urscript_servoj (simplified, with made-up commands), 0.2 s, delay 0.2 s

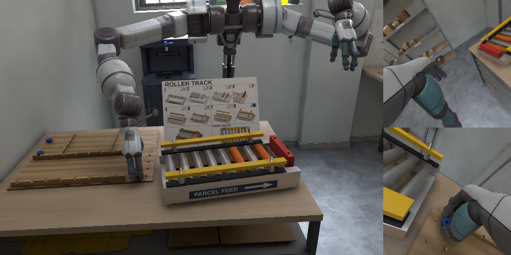R joints 100 62 -104 84 64 -35 40, 804 -462 881, 0 2 -100, 100 -1 0, 22, tips 21 35 153, 34 76 155, 9 78 155. L joints 37 69 5 135 66 -94 40, 524 378 1180, 0 0 -100, -100 0 0, 119, tips 21 14 152, 30 -130 154, 6 -130 154. Torso joints 511. Base. Camera 1812 -271 1512, -91 1 -42, 4 100 -5
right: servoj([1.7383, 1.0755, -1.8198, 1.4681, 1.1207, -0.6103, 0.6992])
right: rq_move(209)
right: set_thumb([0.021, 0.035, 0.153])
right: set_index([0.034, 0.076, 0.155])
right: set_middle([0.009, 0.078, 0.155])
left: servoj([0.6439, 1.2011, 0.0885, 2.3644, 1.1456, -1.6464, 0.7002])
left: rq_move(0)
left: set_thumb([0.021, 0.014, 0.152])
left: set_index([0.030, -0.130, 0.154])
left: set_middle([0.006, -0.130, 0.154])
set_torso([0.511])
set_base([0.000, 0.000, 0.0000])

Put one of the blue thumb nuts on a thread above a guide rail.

right: servoj([1.7703, 1.0831, -1.8379, 1.4834, 1.1337, -0.6225, 0.6970])
right: rq_move(242)
right: set_thumb([0.022, 0.046, 0.151])
right: set_index([0.033, 0.071, 0.154])
right: set_middle([0.009, 0.075, 0.153])
left: servoj([0.6399, 1.2010, 0.0924, 2.3651, 1.1458, -1.6460, 0.6996])
set_base([0.000, 0.000, 0.0001])
